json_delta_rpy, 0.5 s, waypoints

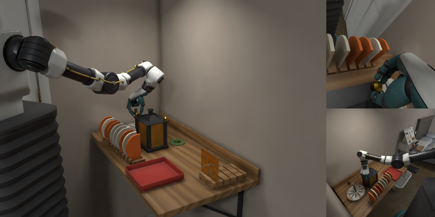R 557 -257 173, 0 0 -100, -23 97 0, 22, tips 15 28 125, 24 65 125, 6 65 125, -10 40 66, -21 39 60. Base. Camera -753 -986 666, 87 38 -30, 40 -92 -1

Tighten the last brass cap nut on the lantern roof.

{"arm": {"position": {"x": 0.5, "y": -0.3, "z": -1.9}, "rotation": {"roll": 0.0, "pitch": 0.2, "yaw": -19.3}, "grip": 0.01, "thumb": {"thumb_x": 0.4, "thumb_y": 10.8, "thumb_z": -2.4}, "index": {"index_x": -0.8, "index_y": -5.8, "index_z": -0.8}, "middle": {"middle_x": 0.0, "middle_y": -6.0, "middle_z": -0.8}, "ring": {"ring_x": 0.0, "ring_y": 0.0, "ring_z": -3.0}, "little": {"little_x": 0.0, "little_y": 0.0, "little_z": -3.0}}}
